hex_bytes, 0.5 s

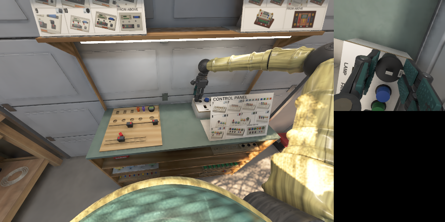R 243 523 724, -2 100 0, -10 0 99, 44. Base. Head -10 44. Camera 1518, 0 69 72, 100 0 0

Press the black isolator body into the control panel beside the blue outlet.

65386585980C7F9800B2E800800800800800
